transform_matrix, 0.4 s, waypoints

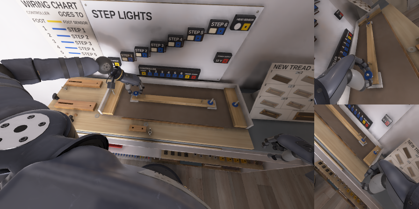R 397 -313 993, 0 0 -100, 84 55 0, 8, tips 15 30 125, 15 63 126, 6 43 74, -10 40 66, -21 39 59. L 443 328 957, 0 0 -100, -64 77 0, 24, tips 15 -27 124, 24 -65 125, 6 -66 125, -10 -42 56, -22 -42 51. Base. Head 26 56. Camera 114 31 1469, 50 25 -83, 44 -90 0
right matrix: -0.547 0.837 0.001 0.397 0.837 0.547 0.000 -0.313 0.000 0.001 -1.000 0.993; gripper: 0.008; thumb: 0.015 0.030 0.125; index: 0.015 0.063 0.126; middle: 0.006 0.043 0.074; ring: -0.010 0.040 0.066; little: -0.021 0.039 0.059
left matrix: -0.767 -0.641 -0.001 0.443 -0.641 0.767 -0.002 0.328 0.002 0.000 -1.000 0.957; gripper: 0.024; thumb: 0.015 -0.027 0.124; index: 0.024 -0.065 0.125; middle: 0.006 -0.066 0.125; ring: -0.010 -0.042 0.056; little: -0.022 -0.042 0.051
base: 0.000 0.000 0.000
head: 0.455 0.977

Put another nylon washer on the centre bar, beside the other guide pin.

right matrix: -0.545 0.838 0.002 0.397 0.838 0.545 -0.001 -0.313 -0.001 0.001 -1.000 0.993; index: 0.015 0.064 0.126; ring: -0.010 0.040 0.065; little: -0.021 0.040 0.059
left matrix: -0.768 -0.641 -0.001 0.444 -0.641 0.768 -0.002 0.328 0.002 -0.001 -1.000 0.939; gripper: 0.009; thumb: 0.015 -0.035 0.122; index: 0.023 -0.060 0.124; middle: 0.006 -0.062 0.124; ring: -0.010 -0.043 0.056
head: 0.452 0.978
